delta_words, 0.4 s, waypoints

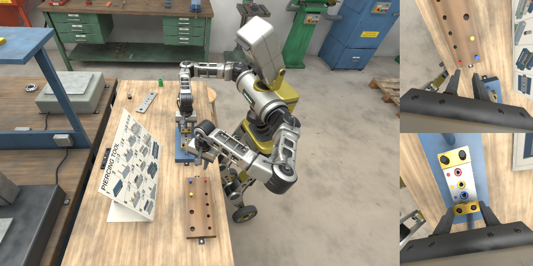R -30 843 819, 0 100 0, -100 0 -6, 57. L 47 745 518, 0 100 -1, -90 0 44, 29. Base. Camera 921, 4 73 69, 100 -5 0

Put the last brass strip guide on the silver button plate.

R down 10 close 10 B500500500
